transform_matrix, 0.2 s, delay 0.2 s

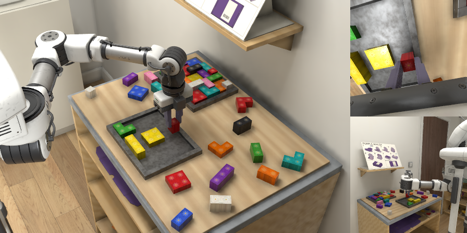R 681 46 76, 1 0 -100, 100 -1 1, 26. Base. Camera 148 -792 953, 41 64 -65, 84 -54 0
matrix: 0.009 1.000 0.008 0.681 1.000 -0.009 0.000 0.046 0.000 0.008 -1.000 0.076; gripper: 0.026
base: 0.000 0.000 0.000

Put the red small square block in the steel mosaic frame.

matrix: 0.001 1.000 0.004 0.681 1.000 -0.001 -0.007 0.046 -0.007 0.004 -1.000 0.067; gripper: 0.015
